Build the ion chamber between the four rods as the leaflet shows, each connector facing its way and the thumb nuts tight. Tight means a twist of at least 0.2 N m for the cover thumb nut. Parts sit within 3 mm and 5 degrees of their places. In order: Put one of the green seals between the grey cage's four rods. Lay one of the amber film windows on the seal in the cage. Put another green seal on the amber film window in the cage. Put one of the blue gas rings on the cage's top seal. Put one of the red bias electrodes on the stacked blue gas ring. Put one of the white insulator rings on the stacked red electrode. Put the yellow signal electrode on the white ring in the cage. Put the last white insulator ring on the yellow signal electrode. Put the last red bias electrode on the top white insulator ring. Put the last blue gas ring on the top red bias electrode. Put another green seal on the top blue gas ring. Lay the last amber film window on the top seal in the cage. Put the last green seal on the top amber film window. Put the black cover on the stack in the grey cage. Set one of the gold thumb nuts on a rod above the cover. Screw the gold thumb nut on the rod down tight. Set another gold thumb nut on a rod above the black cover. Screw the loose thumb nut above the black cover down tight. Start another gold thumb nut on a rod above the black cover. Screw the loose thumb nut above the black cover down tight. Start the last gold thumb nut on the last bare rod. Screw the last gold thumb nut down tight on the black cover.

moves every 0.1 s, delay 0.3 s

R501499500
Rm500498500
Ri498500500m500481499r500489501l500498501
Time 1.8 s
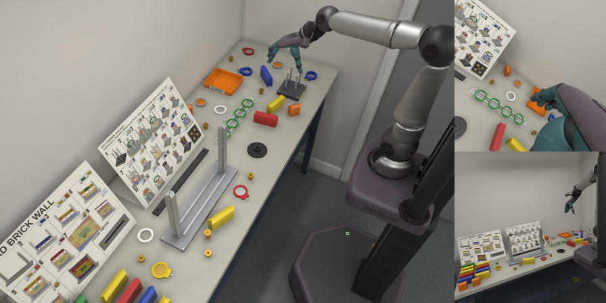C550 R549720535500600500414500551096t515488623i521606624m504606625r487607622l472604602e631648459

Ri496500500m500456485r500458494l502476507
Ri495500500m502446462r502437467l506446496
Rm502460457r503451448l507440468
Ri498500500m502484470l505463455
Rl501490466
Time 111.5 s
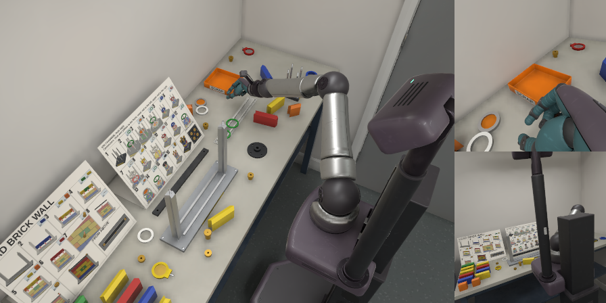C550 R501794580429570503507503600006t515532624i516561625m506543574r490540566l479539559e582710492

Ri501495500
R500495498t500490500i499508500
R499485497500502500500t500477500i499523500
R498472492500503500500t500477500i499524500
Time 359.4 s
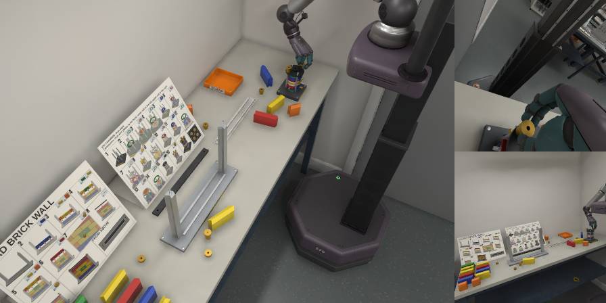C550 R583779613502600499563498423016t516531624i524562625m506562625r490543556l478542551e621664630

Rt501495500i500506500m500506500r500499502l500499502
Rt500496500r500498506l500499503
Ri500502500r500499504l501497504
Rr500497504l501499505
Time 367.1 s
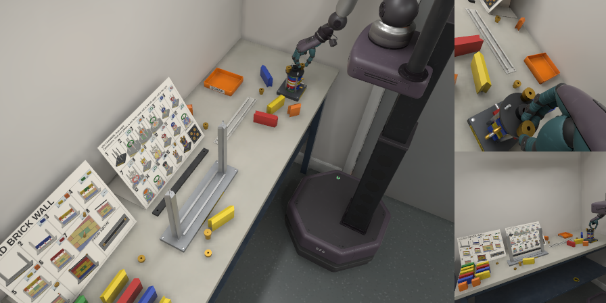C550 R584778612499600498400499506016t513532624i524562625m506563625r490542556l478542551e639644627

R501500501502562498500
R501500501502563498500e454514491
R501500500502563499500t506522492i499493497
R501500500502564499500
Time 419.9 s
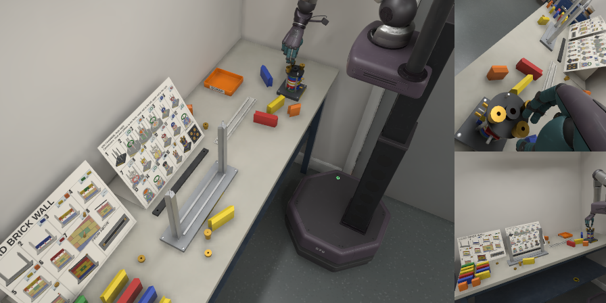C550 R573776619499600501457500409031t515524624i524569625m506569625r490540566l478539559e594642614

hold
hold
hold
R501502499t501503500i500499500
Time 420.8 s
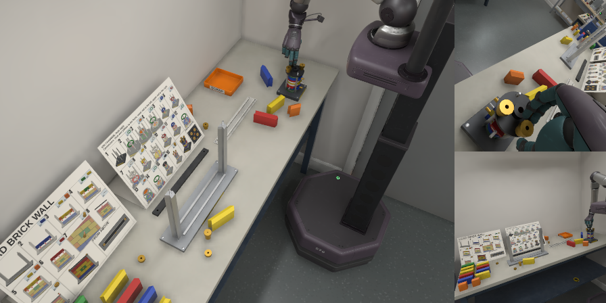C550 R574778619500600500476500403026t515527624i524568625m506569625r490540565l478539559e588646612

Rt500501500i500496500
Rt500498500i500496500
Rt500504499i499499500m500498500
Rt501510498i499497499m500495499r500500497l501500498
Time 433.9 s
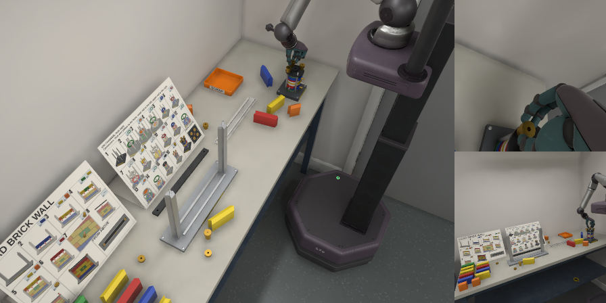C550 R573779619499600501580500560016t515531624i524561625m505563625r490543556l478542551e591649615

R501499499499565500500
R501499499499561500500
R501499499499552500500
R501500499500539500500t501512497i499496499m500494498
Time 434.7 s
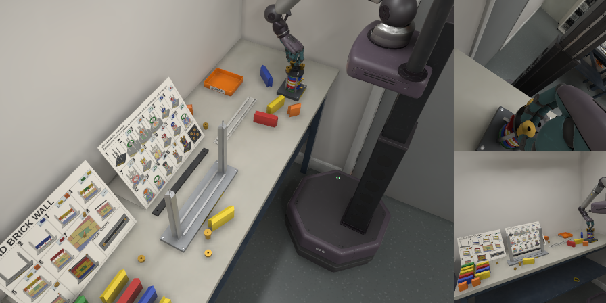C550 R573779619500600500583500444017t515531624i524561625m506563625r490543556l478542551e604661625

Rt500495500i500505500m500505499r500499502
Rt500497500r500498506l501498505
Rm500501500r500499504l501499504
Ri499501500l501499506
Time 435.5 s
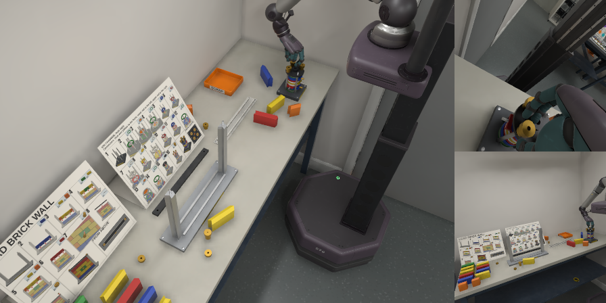C550 R573779619500600500579500439030t515524624i524569625m506570625r490541561l479540557e606661625

Rr500501501
Rr500501501
R501498499500497500500r500501501
R500493498500490500500
R500489498500478500500
R500489498500460500500
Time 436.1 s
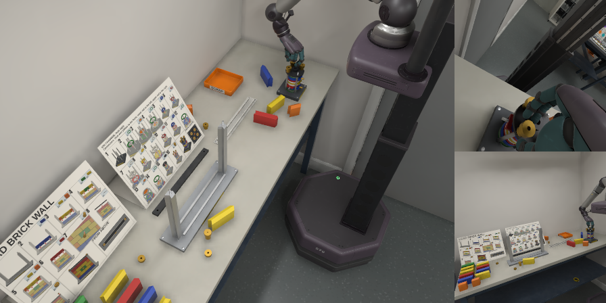C550 R573779619500600500579500439030t515524624i523569625m506570625r490540565l478539560e606661625

R500492498500445500500
R500495498500435500500
R500497498501430500500
R501498498501428500500
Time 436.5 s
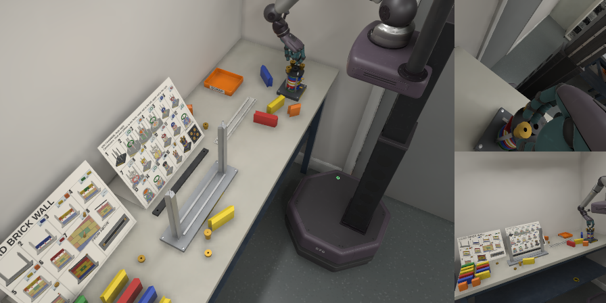C550 R573776619500600500592500461030t515524624i523569625m506570625r490540566l478539560e604658624

R501498498500428500500
R501499498500428499500
R501499498500428499500
R501499498500428500500e495479488
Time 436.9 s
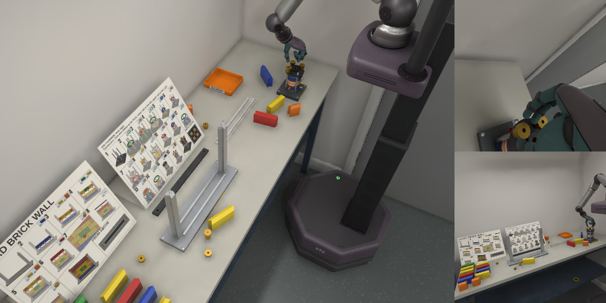C550 R573775618500600500594500534030t515524624i523569625m506570625r490540566l478539560e596651618

R502499498500428500500
R502499497500430500500e510486500
R502499497500432500500
R502500497500434500500
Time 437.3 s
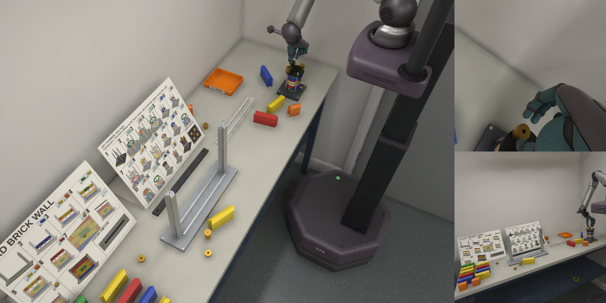C550 R573775619500600500544500590030t515524624i523569625m506570625r490540566l478539560e592644613

R503501498500439500500e532496517
R504505498499451501500
R504506498499466501500
R503506499500481501500
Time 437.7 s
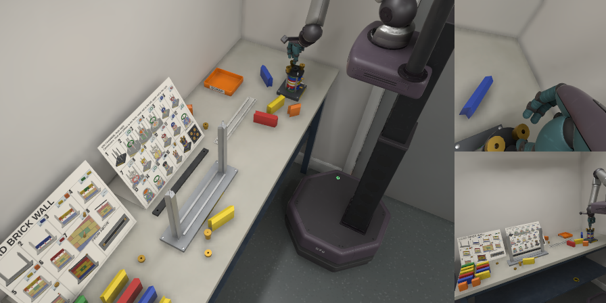C550 R573775618501600500472500596030t515524624i523569625m506570625r490540566l478539560e595640614

hold
hold
hold
hold
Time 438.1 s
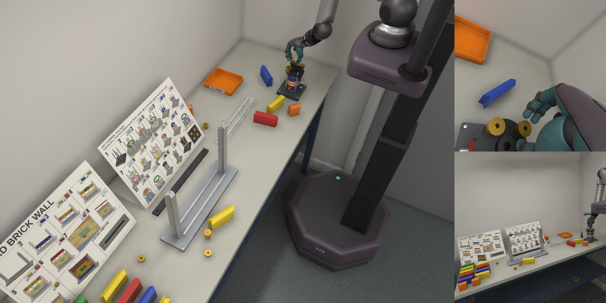C550 R574777618500600500439500580030t515524624i523569625m506570625r490540566l478539560e603640618

hold
R500502499t500502500m501499500
R499504499t501507499i500497500m500496499r500500499l501500499
R499505499t500505500i500496500m500495500r500500501l501500500
R499503499t500504500i500496500m500495500r500500501
Rt500502500i500496500m500496500
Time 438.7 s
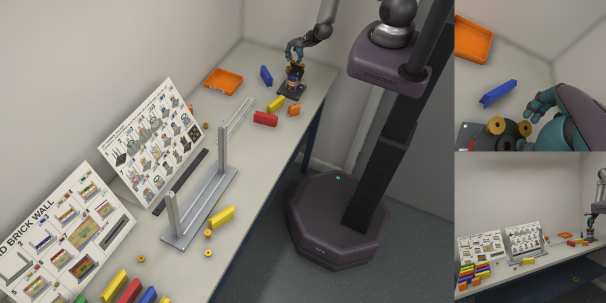C550 R574777618500600500438500579030t515525624i523569625m506569625r490540566l478539560e604641619

Rt500499500i500496500m501500500
Ri500496500m500501500
Rt500501500i500499500m500499500
Rt501509498i500497499m500494498r500500498l500500499
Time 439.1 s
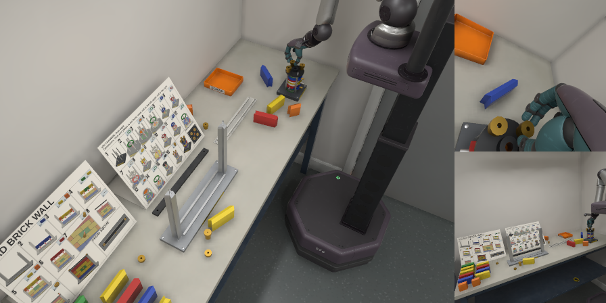C550 R573778618500600500438500579020t515529624i523564625m506564625r490540566l479539560e603642619

Rt501512497i499495498m500493498r500500497l500500497
Rt501510497i499496498
R501499499500501500500t501511497i499495499r500500497l501500497
R501499499500509500500t501513496i499494498m499492497r500500497
R501499499500519500500l500500498
R500499499500534500500t501514496i499493498m499491497r500500497l500500498
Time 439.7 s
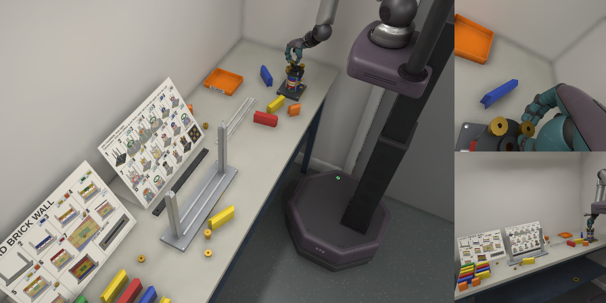C550 R573779618500600500438500579018t515531624i523562625m507564625r490540564l479539557e603643619

R500499500500546500500t501515496l500500498e473504487
R500499500500554500500t501516495i499493498m500491496r500500497l500501498
R500499499500558500500t502519494i499492498m500490496l500501498
R501499499500559500500t503521493i499492497r499501498l500501498e483508492
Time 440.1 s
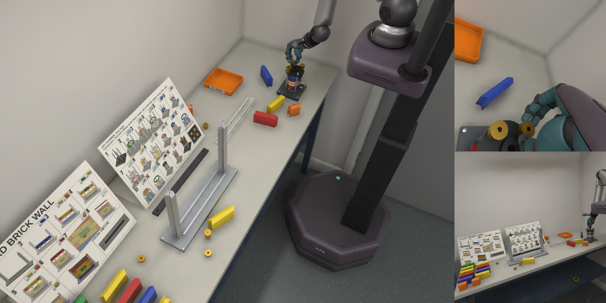C550 R573779618500600500452500588017t515531624i523562625m506563625r491540560l479540555e600643618

R501499499500560500500
R501499499500560500500l500501499
R500499499499561500500r500502499
R500499500499561500500e505519510
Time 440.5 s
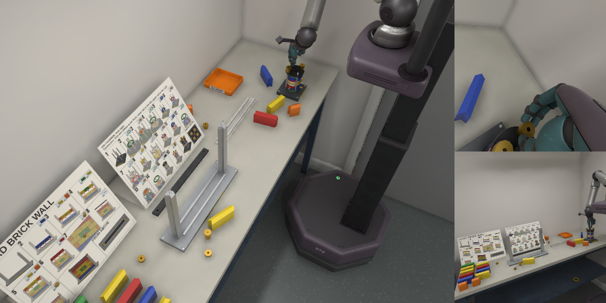C550 R573779618499600500508500600016t514531624i524560625m506563625r490540557l479541552e592645614

R500499500499560500500
R500499500499560500500
R501499500499560500500
R501499500499560500500
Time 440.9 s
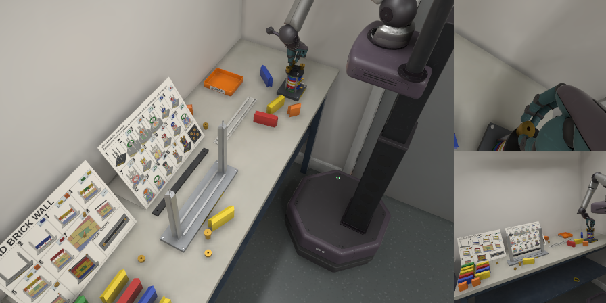C550 R573779618499600501566500575016t515531624i524561625m506563625r490542556l478542551e591649615

R501499500499560500500
R501499500499560500500
R501499500500560500500
R501499500500560500500
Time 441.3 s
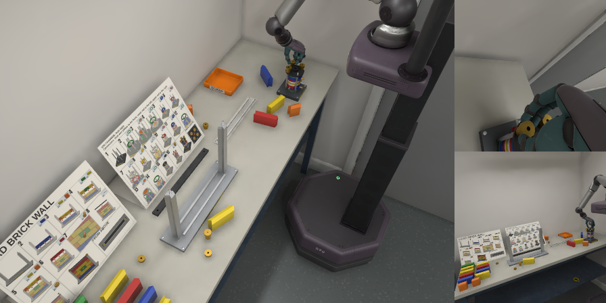C550 R573779619500600501598500520016t515532624i524561625m506563625r490543556l478542551e595655619

R501500500500559500500
R501499500500551501500
R501499500500541501500t502515495i498493498m500492496
R501499500500526501500t501505499i499498499m500497499
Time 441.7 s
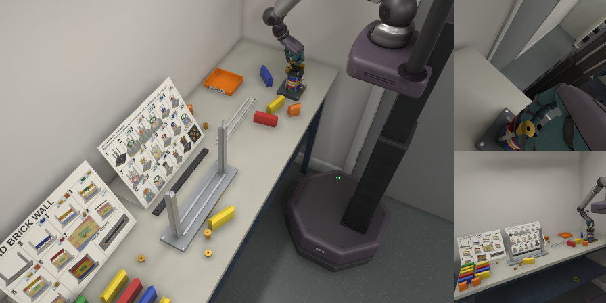C550 R573779619500600500590500457016t515532624i524561625m506563625r490543556l478542551e603660624

Rt500499500i500501500m500501500
R500499499500506500500t500497500i500503500m500503500
Rt500495500i500504500m500504500
Rt500494500i500506500m500505500r500500503l500499501
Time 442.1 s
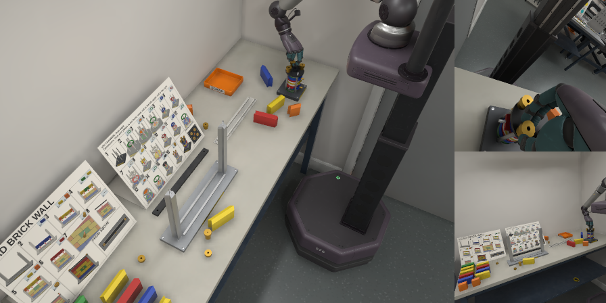C550 R573779619500600500560500420017t515531624i524562625m506564625r490543556l478542551e612662628

Ri500506500m500503500r500499504l501498505
Ri500503500r500498507l500499504
Rl500499503
Rt501500500i500499500r500501503l500500502
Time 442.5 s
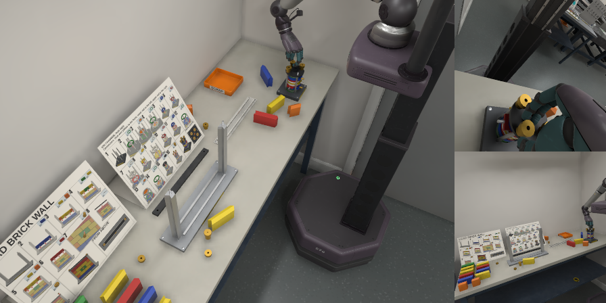C550 R573779619500600500556500417027t514526624i524567625m506569626r490542557l478541551e613663628

Rr500500502
Rr500500502l500500502
hold
Rr500499501l500500502
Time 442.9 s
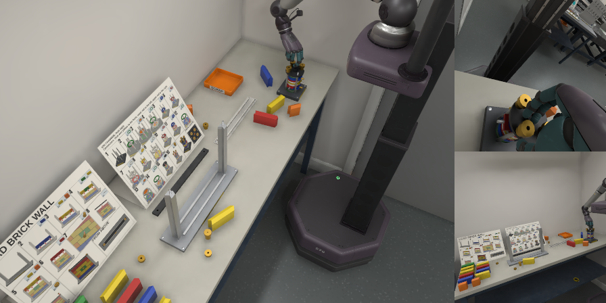C550 R573779619500600500556500417031t515524624i524569625m506570626r490541564l478540557e613663628

hold
R501499499500498500500l501500501
R500494499500491500500
R500490498500481500500l501499501
R499489498500462500500
R500491498500444500500
R500494498500430500500
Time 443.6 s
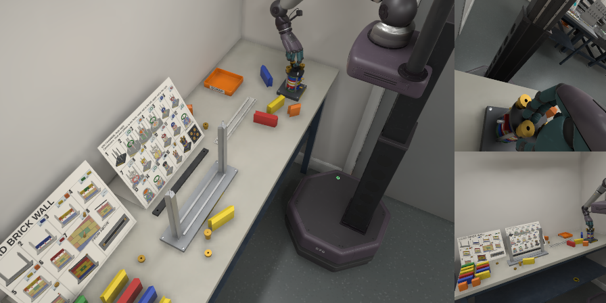C550 R573778619500600500558500418031t515524624i524569625m506570626r490540566l479540559e613662628

R500496498500424500500
R500497498501421499500
R501498498501420499500
R501499498501420499500
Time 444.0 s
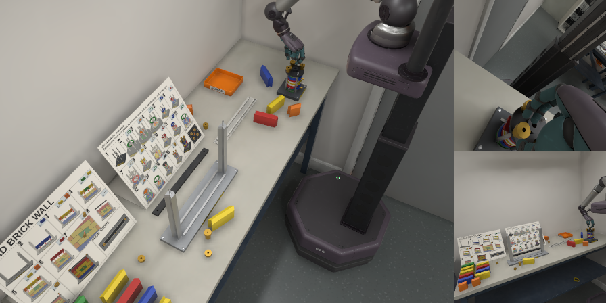C550 R573776618499600500590501456031t515524624i524569625m506570626r490540566l479539560e605658624

R501499499500420499500e484474482
R501499498500420499500
R501499498500420500500
R502499498500421500500e504480494
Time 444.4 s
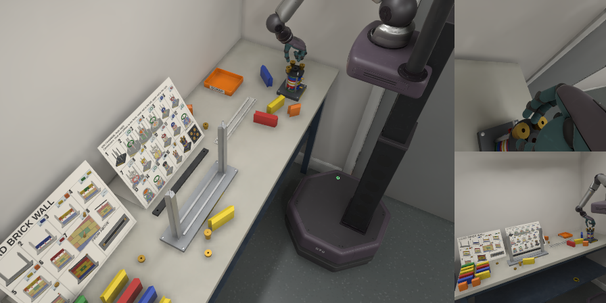C550 R573775618500600500593500537031t515524624i524569625m506570626r490540566l479539560e596651618

R502499497500422500500
R503500496499424500500e524488509
R503500495499428500500e532492514
R504503495499441500500e534498517
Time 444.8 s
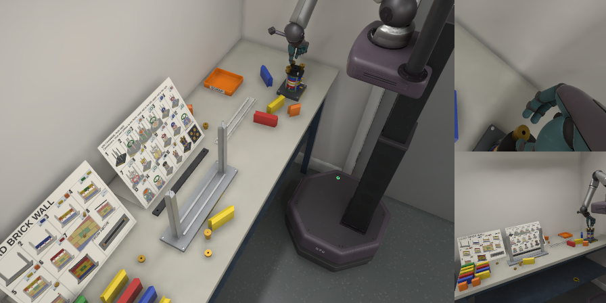C550 R573775619500600501533499594031t515524624i524569625m506570626r490540566l479539560e593643614

R504506496500457500500
R504507497500474500500
hold
hold
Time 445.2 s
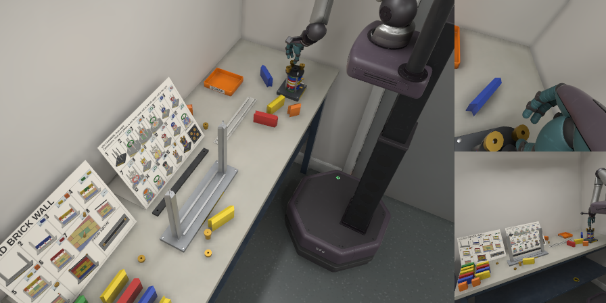C550 R573775619500600500458500591031t515524624i524569625m506570626r490540566l479539560e601640617

hold
hold
hold
R500502499i500501500
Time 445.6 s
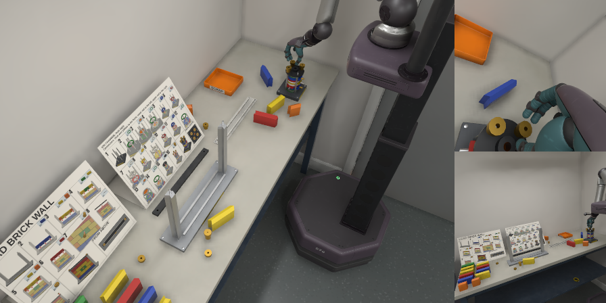C550 R573777618500600500439500579031t515524624i524569625m506570626r490540566l479539560e605641619

R500505499t500504499i500499500m500497499l500500499
Rt500504500i500496500m501495499
Rm501495500
Rt500502501i500496501m500496501
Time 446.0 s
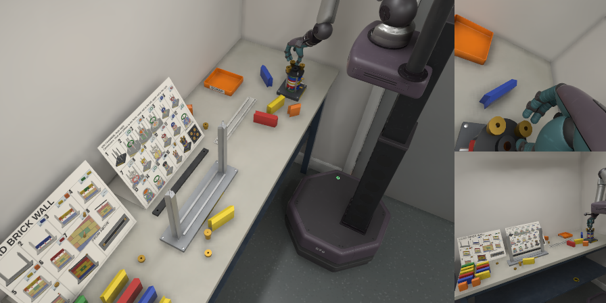C550 R573777618500600500438500579031t515524624i524569625m506570625r490540566l479539560e605641619

Rt500503500i500496500m500501500l500500501
Rt500504500i500495500
Rt500504500
Rt500499500i499499500
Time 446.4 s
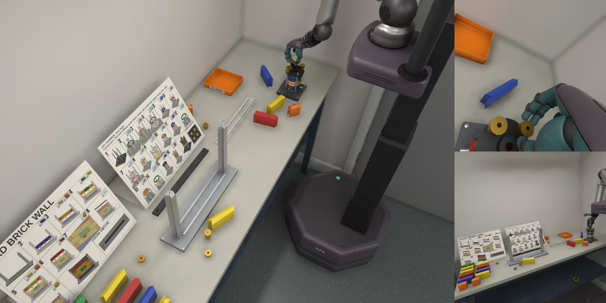C550 R573778618500600500438500579022t515528624i524565626m506565626r490540566l479539559e605643620

Rt500506498i499496498m500496499r500501499l500500499
Rt501511496i499493497m500494498r500500497l501500497
R501500499500501500500t501514495i499491497m499493497
R501499499500509500500t501513496m499494498r500500497l501501497
R500499499500519500500r500500497l501500497
R500499500500533500500t501512497r500500497
R500499500500545500500r500500497l500500498e474505488
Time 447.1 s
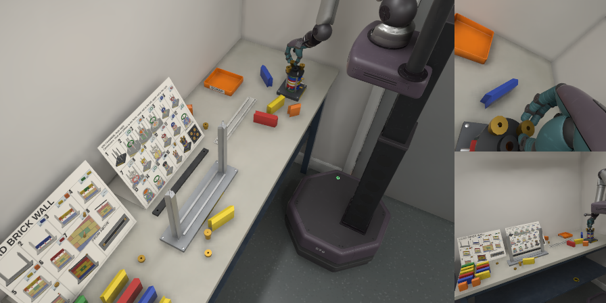C550 R573779618500600500439500579017t515532623i524562625m506565624r490540563l479539558e605643620

R500499500500554500500
R500499500500558500500t503515495m500495498r500501497l500500498e478508490
R501499499500560500500t503518494i498492498m500494498l500501498
R501499499500560500500t504520493i498491497m500493497
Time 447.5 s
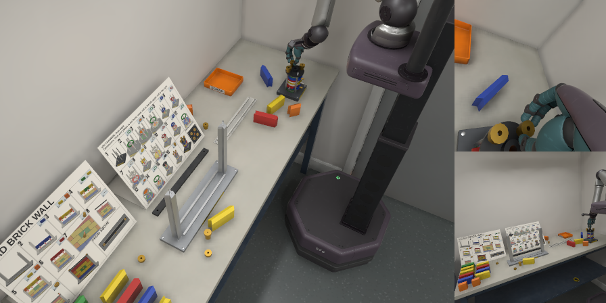C550 R573779618500600500463500593017t514532624i524561625m506564624r491540560l479539554e599644618

R501499500500560499500r499501499l500501499e495514502
R501499500500560499500l500501499
R501499500500560499500r499501499
R501499500500561500500r500502499l500501499
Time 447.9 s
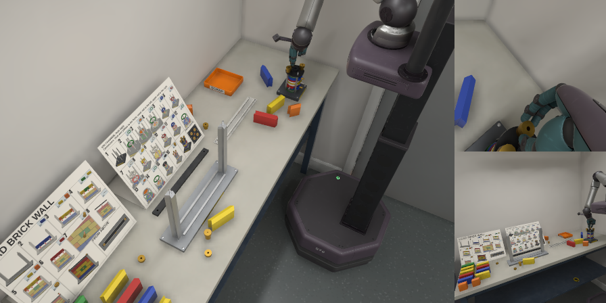C550 R573779618499600500524500597016t514532624i524561625m506563624r491541557l479540552e593646615

R501499500499561500500
R501499500499561500500
R502499500499560500500
R502499500499560500500
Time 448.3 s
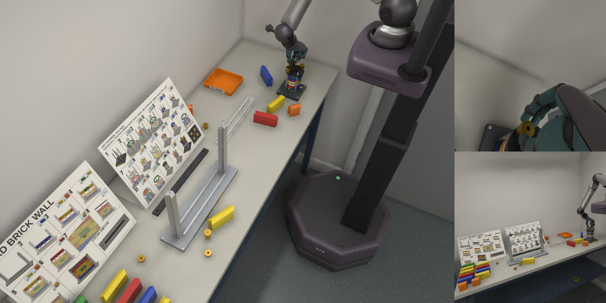C550 R573779618500600501577500563016t515532624i524561625m506563624r490542556l478541551e593651617

R502499500500560500500e526521517
R502499500500560500500
R502499500500560500500
R502499500500558500500
